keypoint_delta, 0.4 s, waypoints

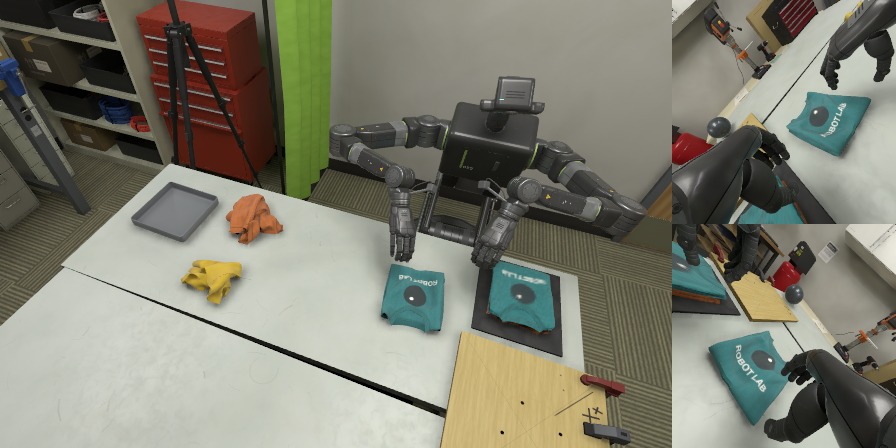R 226 922 759, -7 98 -20, 13 -19 -97, 65, tips 15 7 125, 21 88 126, 4 86 125, -12 88 122, -27 81 109. L 445 881 704, -3 100 -10, 66 9 74, 34, tips 15 -23 124, 21 -72 125, 4 -72 125, -13 -71 122, -28 -74 109. Base. Camera 1026, 2 73 68, 100 -2 0

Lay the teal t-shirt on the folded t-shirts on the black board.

R499508513502494460498503523t500516500i500482500m500484500r500484500l499491500 L445536529490500470494492481t500497500i500504500m500504500r500501500l500502500 B500500500
